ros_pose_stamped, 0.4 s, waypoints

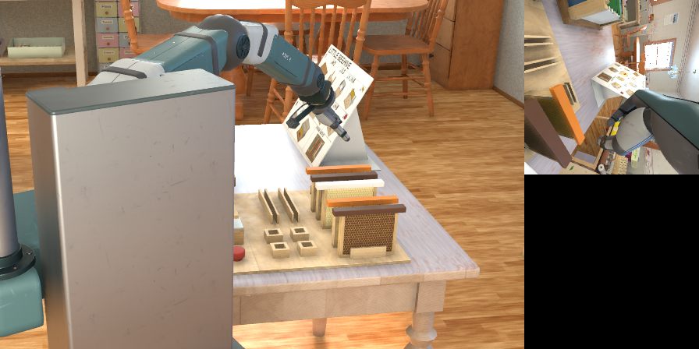R 423 -749 207, -24 -61 -76, 93 -37 0, 11, tips 15 28 124, 15 66 126, 6 44 74. Base. Camera -965 378 804, 78 -51 -37, -54 -84 2
pose: {position: {x: 0.4232, y: -0.7491, z: 0.2067}, orientation: {x: 0.776, y: 0.526, z: -0.289, w: 0.195}}
gripper: {position: 0.0113}
thumb: {thumb_x: 0.0153, thumb_y: 0.0283, thumb_z: 0.1244}
index: {index_x: 0.0151, index_y: 0.0657, index_z: 0.1257}
middle: {middle_x: 0.0058, middle_y: 0.0436, middle_z: 0.0742}
base: {forward: 0.0000, left: 0.0000, turn_left: 0.000}

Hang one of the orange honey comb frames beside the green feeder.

pose: {position: {x: 0.4305, y: -0.7452, z: 0.1194}, orientation: {x: 0.776, y: 0.527, z: -0.287, w: 0.194}}
gripper: {position: 0.0182}
thumb: {thumb_x: 0.0153, thumb_y: 0.0233, thumb_z: 0.1244}
index: {index_x: 0.0150, index_y: 0.0697, index_z: 0.1257}
middle: {middle_x: 0.0057, middle_y: 0.0437, middle_z: 0.0745}
base: {forward: -0.0001, left: 0.0000, turn_left: 0.001}
